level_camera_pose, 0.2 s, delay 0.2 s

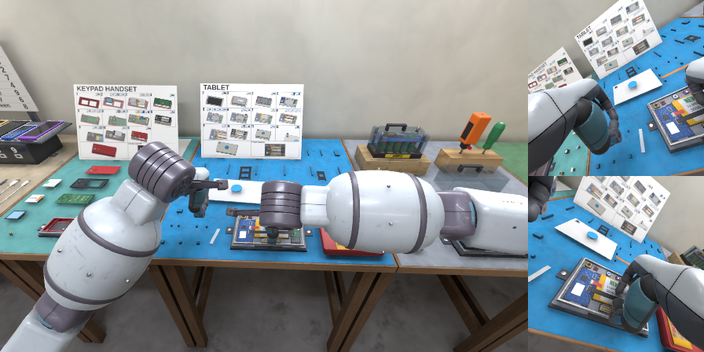R 26 536 447, -2 100 1, 17 -1 99, 2, tips 24 42 133, 27 75 135, 9 54 92. L -165 461 465, -1 100 5, 9 6 -99, 0, tips 24 -49 133, 28 -66 135, 9 -54 85. Base. Camera 556, 0 60 80, 100 0 0
R507634362498600501517499599002t500500500i500500500m500500500 L459615366499600505509506401000t500500500i500500500m500500500 B500500500

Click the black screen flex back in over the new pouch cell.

R507635362497600504516496599002 L459615366499600505509506401001t500499499i501501500
